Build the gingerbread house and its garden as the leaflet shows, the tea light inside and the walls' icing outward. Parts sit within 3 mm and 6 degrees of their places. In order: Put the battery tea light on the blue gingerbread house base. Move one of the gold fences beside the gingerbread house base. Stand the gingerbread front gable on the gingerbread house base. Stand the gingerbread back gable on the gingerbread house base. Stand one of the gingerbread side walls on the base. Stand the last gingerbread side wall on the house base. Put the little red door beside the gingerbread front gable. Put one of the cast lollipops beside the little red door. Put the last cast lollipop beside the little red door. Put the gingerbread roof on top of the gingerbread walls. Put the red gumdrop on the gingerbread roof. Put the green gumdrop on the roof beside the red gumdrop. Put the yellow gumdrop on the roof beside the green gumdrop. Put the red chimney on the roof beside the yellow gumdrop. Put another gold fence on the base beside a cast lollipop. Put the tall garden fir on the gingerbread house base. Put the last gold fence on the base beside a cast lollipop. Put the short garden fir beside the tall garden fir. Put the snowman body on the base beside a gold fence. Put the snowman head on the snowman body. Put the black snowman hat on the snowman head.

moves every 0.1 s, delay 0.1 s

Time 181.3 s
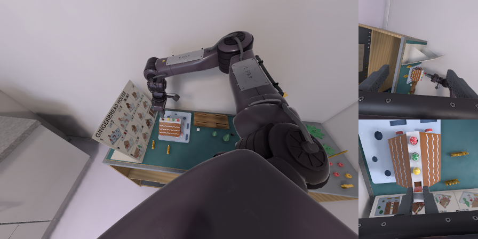C551 R477635362500600499489499401018e543538342 L382586206503550587490414550110e453563125 E462552

hold
hold
R501500499500499500500
hold
hold
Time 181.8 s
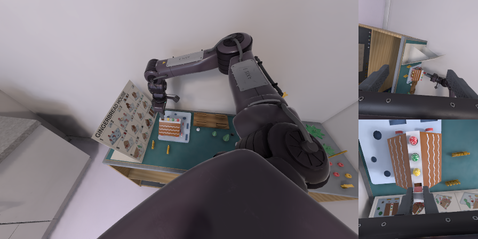C551 R476636362500600499489499401018e542538342 L382586206503550587490414550110e453563125 E462552

R502499500
hold
R502499500
R503499501
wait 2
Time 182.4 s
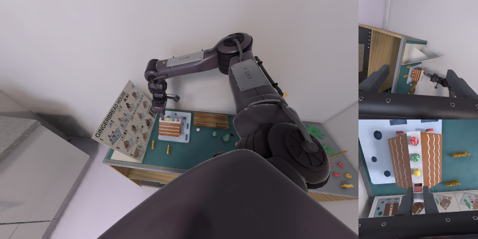C551 R477636363500600499489499401018e543538342 L382586206503550587490414550110e453563125 E462552

hold
R501500499
R501502499501500500500
R501504500
R501504500
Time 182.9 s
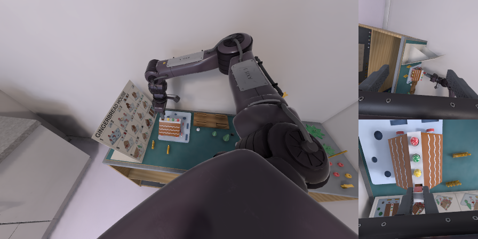C551 R477636362500600500489500401018e543539342 L382586206503550587490414550110e453563125 E462552

R501504500
R501505499
R501505499
R501505500
